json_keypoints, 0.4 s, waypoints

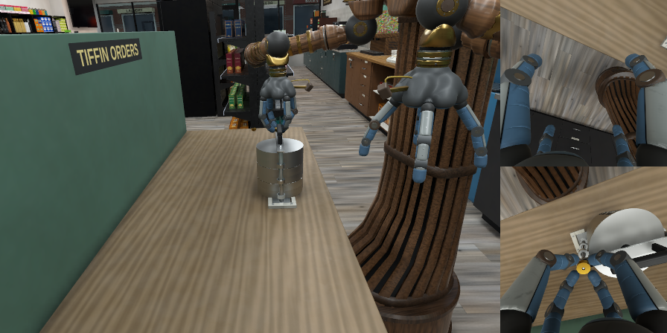R 510 -22 207, 0 0 -100, 98 22 0, 31, tips 0 -26 179, 25 1 178, 1 25 178, -25 -1 178. L 377 539 278, 0 0 -100, 79 -61 0, 195, tips 0 110 179, 110 0 179, 0 -110 179, -110 0 179. Base. Camera 863 1109 537, -19 -91 -38, -97 23 -5
{"right": {"points": [510.0, -22.0, 326.6, 485.1, -27.6, 206.6, 535.2, -16.5, 206.6], "thumb": [0.0, -25.7, 178.8], "index": [25.3, 0.5, 178.4], "middle": [0.7, 25.3, 178.3], "ring": [-25.4, -0.6, 178.4]}, "left": {"points": [377.4, 538.9, 397.7, 462.7, 473.3, 277.7, 291.6, 604.1, 277.7], "thumb": [0.0, 109.7, 178.8], "index": [109.8, 0.0, 178.8], "middle": [0.0, -109.8, 178.8], "ring": [-109.8, 0.0, 178.8]}, "base": [0.0, 0.0, 0.000]}

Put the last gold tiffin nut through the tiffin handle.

{"right": {"points": [510.3, -22.0, 345.7, 485.5, -27.6, 225.6, 535.4, -16.5, 225.7], "thumb": [0.0, -25.3, 178.7], "index": [25.3, 0.7, 178.4], "middle": [-0.2, 25.1, 178.5], "ring": [-24.8, -0.6, 178.6]}, "left": {"points": [377.9, 538.6, 397.8, 461.9, 471.7, 277.5, 292.8, 605.1, 278.1]}, "base": [-0.1, 0.2, 0.000]}
